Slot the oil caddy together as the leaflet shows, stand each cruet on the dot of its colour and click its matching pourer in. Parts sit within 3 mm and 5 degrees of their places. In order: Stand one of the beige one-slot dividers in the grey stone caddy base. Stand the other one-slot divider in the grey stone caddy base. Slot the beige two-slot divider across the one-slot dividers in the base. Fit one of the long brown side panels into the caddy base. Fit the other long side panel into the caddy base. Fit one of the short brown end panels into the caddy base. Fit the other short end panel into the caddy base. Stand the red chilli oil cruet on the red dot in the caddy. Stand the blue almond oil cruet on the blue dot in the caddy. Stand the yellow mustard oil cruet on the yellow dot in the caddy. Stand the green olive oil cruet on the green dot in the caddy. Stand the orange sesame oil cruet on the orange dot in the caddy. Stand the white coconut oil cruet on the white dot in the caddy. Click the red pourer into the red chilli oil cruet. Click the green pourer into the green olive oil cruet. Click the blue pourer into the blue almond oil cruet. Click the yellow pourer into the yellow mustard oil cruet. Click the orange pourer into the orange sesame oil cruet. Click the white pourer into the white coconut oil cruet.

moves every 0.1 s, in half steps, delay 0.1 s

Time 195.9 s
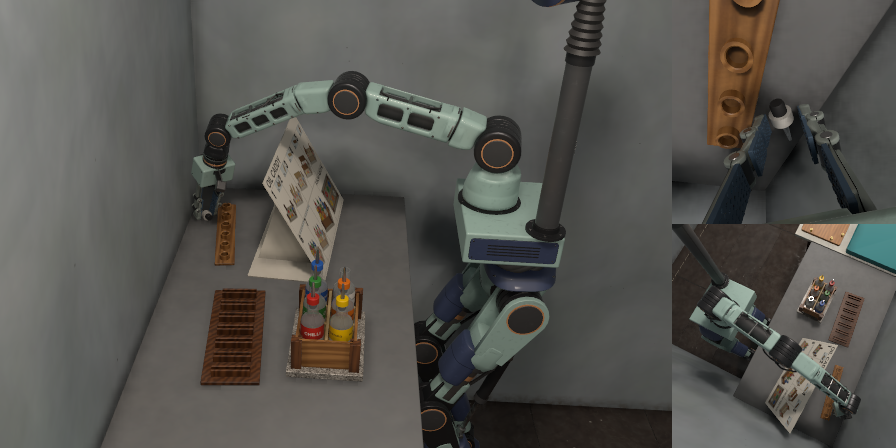C531 R422770716480595525418498442036e515669679

hold
hold
hold
R500500500500500500464
hold
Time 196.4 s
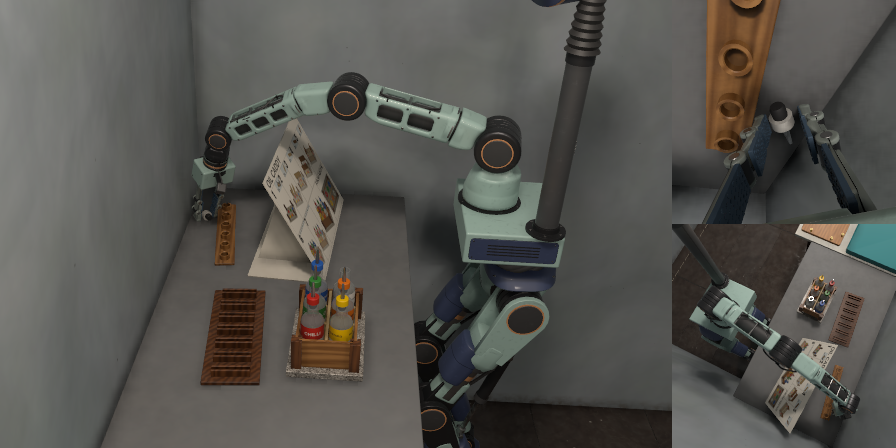C531 R422770716479595525418497442036e515669679

hold
hold
hold
hold
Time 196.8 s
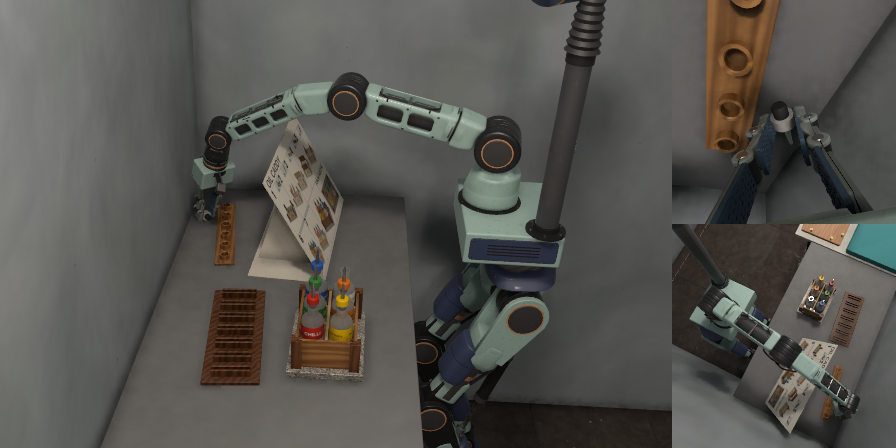C531 R422770716479595525418497442024e515669679

hold
hold
R500470500
R502442494500502500500
